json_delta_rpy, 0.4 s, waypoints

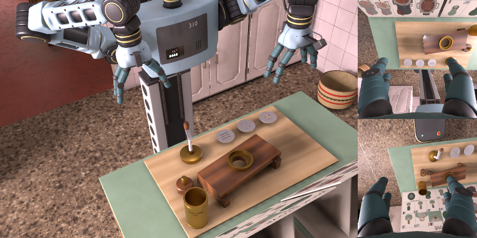R 376 -257 368, 6 3 -100, 10 99 4, 112, tips 19 -66 131, 19 66 131, -19 66 131, -19 -66 131. L 498 139 345, 0 0 -100, 0 -100 0, 112, tips 19 66 131, 19 -66 131, -19 -66 131, -19 66 131. Base. Camera 1071 -458 882, -69 29 -66, 46 89 -8

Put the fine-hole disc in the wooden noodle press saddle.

{"right": {"position": {"x": -1.0, "y": -94.5, "z": -34.7}, "rotation": {"roll": 7.2, "pitch": -2.6, "yaw": -4.4}}, "left": {"position": {"x": 0.4, "y": -0.7, "z": -0.2}, "rotation": {"roll": 0.1, "pitch": 0.0, "yaw": 0.0}}, "base": {"forward": 0.0, "left": 0.1, "turn_left": 0.0}}
